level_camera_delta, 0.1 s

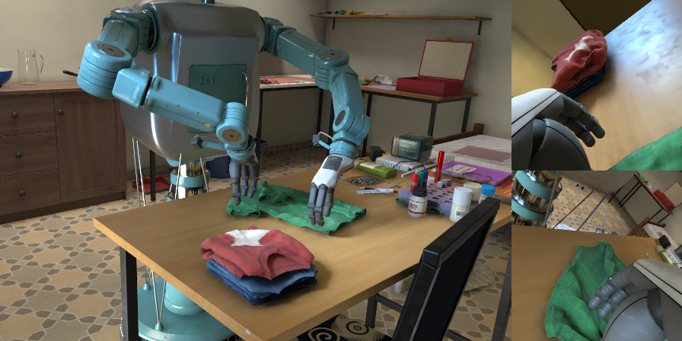R -15 385 1105, 1 100 1, 34 -1 94, 44, tips 15 17 124, 21 76 125, 4 76 125. L 167 394 1018, 0 100 0, 49 0 87, 45, tips 15 -17 124, 21 -77 125, 4 -77 125. Base. Camera 440, 1 28 96, 100 -4 0

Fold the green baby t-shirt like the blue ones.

R500516495500495501500t500500500i500500500m500500500 L499512498499498500501t500500500i500500500m500500500
